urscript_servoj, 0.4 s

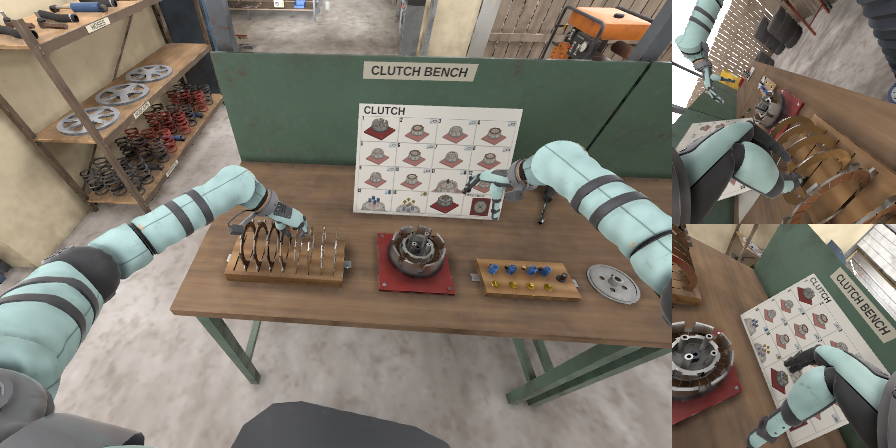R joints 61 40 -49 53 95 -62 -1, 643 -232 217, 0 0 -100, 83 56 0, 81, tips 13 -10 103, 18 89 104, 3 90 105. L joints 41 45 -41 77 106 -70 -47, 519 206 144, 20 2 -98, -12 99 0, 10, tips 13 -24 104, 13 -55 105, 6 -37 62. Torso joints 421. Base. Head 11 47. Camera 75 15 703, 66 13 -74, 19 -98 0
servoj([1.0649, 0.6990, -0.8571, 0.9293, 1.6604, -1.0754, -0.0255]) # right
rq_move(0) # right
set_thumb([0.013, -0.010, 0.103]) # right
set_index([0.018, 0.089, 0.104]) # right
set_middle([0.003, 0.090, 0.105]) # right
servoj([0.7090, 0.7832, -0.7180, 1.3504, 1.8513, -1.2138, -0.8290]) # left
rq_move(224) # left
set_thumb([0.013, -0.024, 0.104]) # left
set_index([0.013, -0.055, 0.105]) # left
set_middle([0.006, -0.037, 0.062]) # left
set_torso([0.421])
set_base([0.000, 0.000, 0.0000])
set_head([0.1891, 0.8260])

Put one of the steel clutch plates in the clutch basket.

servoj([1.0647, 0.6995, -0.8571, 0.9305, 1.6601, -1.0754, -0.0247]) # right
servoj([0.7034, 0.7498, -0.7183, 1.2952, 1.8410, -1.1992, -0.8764]) # left
rq_move(225) # left
set_thumb([0.013, -0.023, 0.104]) # left
set_head([0.1884, 0.8249])
